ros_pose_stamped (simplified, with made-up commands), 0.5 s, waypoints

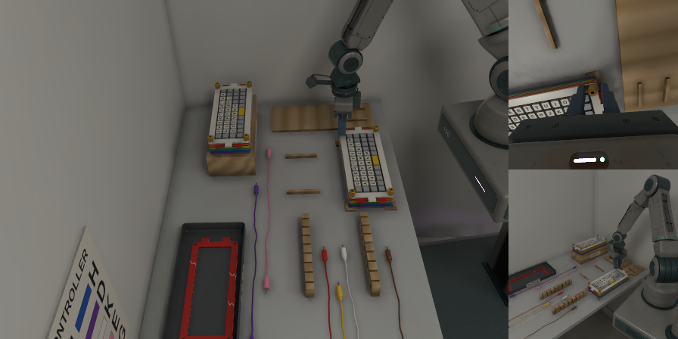R 415 -189 58, -1 0 -100, -27 -96 0, 26. Base. Camera 739 930 980, -4 -73 -68, -99 12 -7
pose: {position: {x: 0.4149, y: -0.1892, z: 0.0585}, orientation: {x: 0.991, y: -0.135, z: -0.003, w: 0.001}}
gripper: {position: 0.0259}
base: {forward: 0.0000, left: 0.0000, turn_left: 0.000}

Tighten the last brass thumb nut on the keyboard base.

pose: {position: {x: 0.4148, y: -0.1885, z: 0.0588}, orientation: {x: 0.991, y: -0.132, z: -0.002, w: 0.001}}
gripper: {position: 0.0000}
base: {forward: 0.0001, left: 0.0000, turn_left: 0.001}
